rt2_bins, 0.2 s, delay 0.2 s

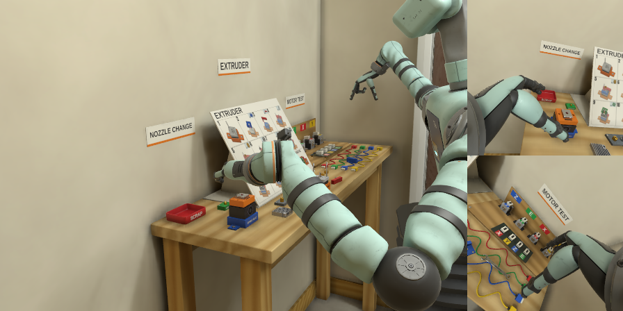R 293 -760 234, 0 0 -100, 97 -23 0, 61, tips 13 -11 103, 13 89 104, 5 37 63. L 552 162 142, 8 -84 -54, -100 -5 -7, 81, tips 13 10 103, 18 -89 104, 3 -89 105. Base. Camera 295 1050 404, 29 -93 -22, -96 -29 -4

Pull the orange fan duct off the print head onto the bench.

0 128 128 128 128 128 128 61 128 128 128 128 128 128 128 128 128 136 114 123 163 130 111 0 128 128 128 128 128 128 128 128 128 128 128 128
